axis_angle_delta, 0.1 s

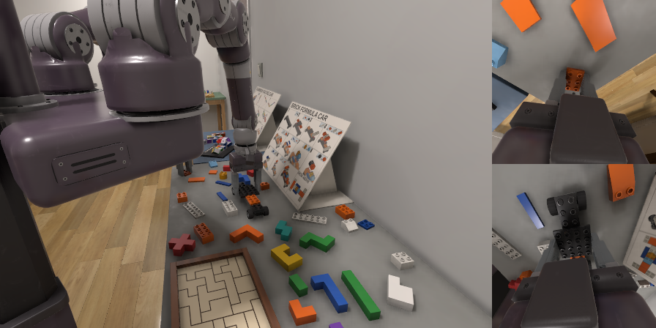R 445 21 48, 0 0 -100, 88 -47 0, 63. L 452 377 12, 0 0 -100, -100 -2 0, 31. Base. Camera -133 -529 447, 67 64 -37, 68 -73 -3

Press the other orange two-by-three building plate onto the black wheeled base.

right position: -0.3 -0.2 -1.1; rotation: -0.60 0.47 0.64 0.2; gripper: 5.3
left position: 0.0 0.0 0.0; gripper: 0.0
base: 0.0 0.0 0.0
